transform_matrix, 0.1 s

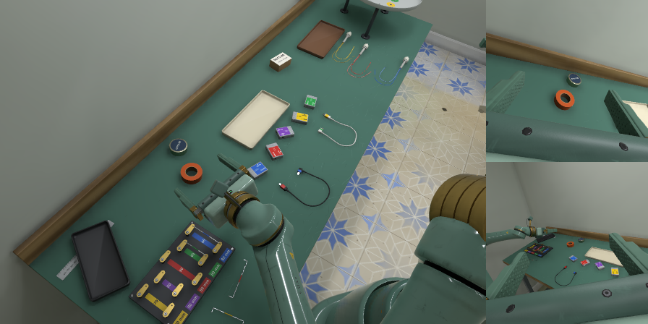R 387 -106 384, 22 97 -7, 98 -21 6, 110. L 380 534 165, 87 38 -32, 45 -87 20, 110. Camera -29 621 778, 56 -24 -80, -28 -96 9
right matrix: -0.040 0.976 0.216 0.387 0.080 -0.212 0.974 -0.106 0.996 0.057 -0.070 0.384; gripper: 0.110
left matrix: 0.201 0.449 0.871 0.380 0.316 -0.871 0.376 0.534 0.927 0.200 -0.317 0.165; gripper: 0.110

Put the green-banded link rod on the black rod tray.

left matrix: 0.359 0.579 0.732 0.333 0.378 -0.807 0.454 0.550 0.854 0.113 -0.509 0.114
